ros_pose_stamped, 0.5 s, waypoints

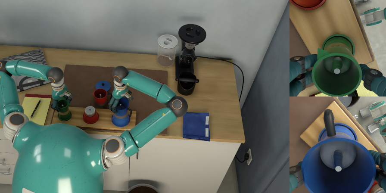R 393 -161 147, 0 0 -100, -88 48 1, 74, tips 0 -46 145, 12 45 146, -12 46 146. L 332 133 113, 1 0 -100, -96 28 0, 48, tips 0 33 145, 12 -32 146, -12 -32 146. Base. Camera -628 -481 1551, 61 12 -78, 24 -97 4
right_pose: {position: {x: 0.3926, y: -0.1612, z: 0.1465}, orientation: {x: 0.510, y: -0.860, z: -0.002, w: 0.001}}
right_gripper: {position: 0.0740}
right_thumb: {thumb_x: 0.0000, thumb_y: -0.0458, thumb_z: 0.1450}
right_index: {index_x: 0.0115, index_y: 0.0449, index_z: 0.1462}
right_middle: {middle_x: -0.0115, middle_y: 0.0458, middle_z: 0.1465}
left_pose: {position: {x: 0.3324, y: 0.1328, z: 0.1130}, orientation: {x: -0.600, y: 0.800, z: 0.000, w: 0.003}}
left_gripper: {position: 0.0478}
left_thumb: {thumb_x: 0.0000, thumb_y: 0.0329, thumb_z: 0.1445}
left_index: {index_x: 0.0115, index_y: -0.0317, index_z: 0.1460}
left_middle: {middle_x: -0.0115, middle_y: -0.0321, middle_z: 0.1459}
base: {forward: 0.0000, left: 0.0000, turn_left: 0.000}

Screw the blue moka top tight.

right_pose: {position: {x: 0.3928, y: -0.1604, z: 0.1472}, orientation: {x: 0.505, y: -0.863, z: -0.002, w: 0.001}}
right_gripper: {position: 0.0852}
right_thumb: {thumb_x: 0.0000, thumb_y: -0.0535, thumb_z: 0.1449}
right_index: {index_x: 0.0115, index_y: 0.0515, index_z: 0.1465}
right_middle: {middle_x: -0.0115, middle_y: 0.0524, middle_z: 0.1468}
left_pose: {position: {x: 0.3333, y: 0.1324, z: 0.1073}, orientation: {x: -0.587, y: 0.810, z: 0.002, w: 0.002}}
left_gripper: {position: 0.0585}
left_thumb: {thumb_x: 0.0000, thumb_y: 0.0397, thumb_z: 0.1447}
left_index: {index_x: 0.0115, index_y: -0.0378, index_z: 0.1464}
left_middle: {middle_x: -0.0115, middle_y: -0.0384, middle_z: 0.1463}
